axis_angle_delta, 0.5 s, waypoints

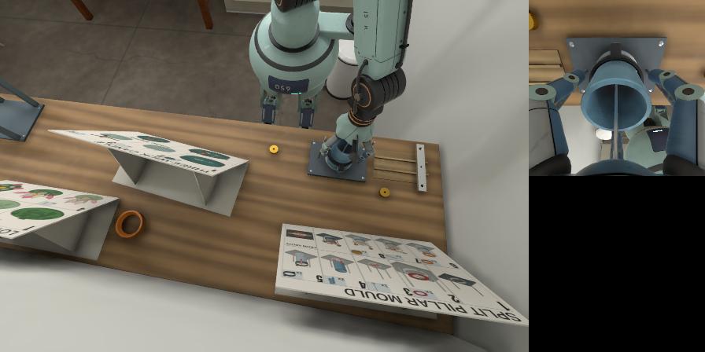R 327 195 85, 1 0 -100, -51 -86 0, 100, tips 0 -58 147, 50 29 147, -50 29 147. Base. Camera 673 51 731, -32 -11 -94, -16 99 -6

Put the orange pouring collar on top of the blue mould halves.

position: 0.0 -0.1 4.0; rotation: 0.20 0.98 0.00 0.2; gripper: 10.0; index: 0.0 0.0 0.0; middle: 0.0 0.0 0.0
base: 0.0 0.0 0.0
